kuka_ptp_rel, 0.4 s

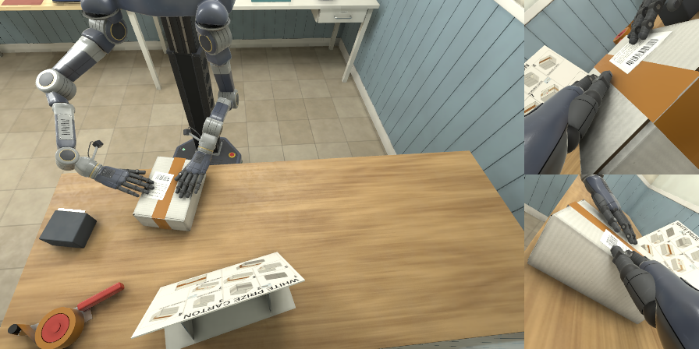R joints 25 70 -95 45 139 -58 -91, 587 -43 862, 3 33 -94, 7 94 33, 28, tips 55 104 74, 27 142 99, 5 151 104, -17 144 99, -40 123 85. L joints 60 6 -58 102 22 -50 -21, 532 180 856, 35 -6 -94, -90 26 -35, 29, tips 55 -104 74, 27 -144 97, 4 -154 101, -18 -144 98, -40 -124 84. Torso joints 591. Base. Camera 1025 484 1745, -54 -4 -84, -12 99 3

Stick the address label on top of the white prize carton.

R: PTP_REL {A1 0.35, A2 1.29, A3 0.59, A4 2.84, A5 -0.98, A6 1.69, A7 3.72}
R: GRIP(25.8)
R: SET_index({index_x -0.2, index_y 2.6, index_z -2.5})
R: SET_middle({middle_x -1.1, middle_y 2.9, middle_z -2.1})
R: SET_ring({ring_x 0.1, ring_y -1.5, ring_z 1.0})
L: PTP_REL {A1 0.06, A2 -0.07, A3 0.02, A4 0.02, A5 0.04, A6 0.00, A7 -0.11}
L: GRIP(14.2)
L: SET_middle({middle_x 0.0, middle_y 1.4, middle_z 1.8})
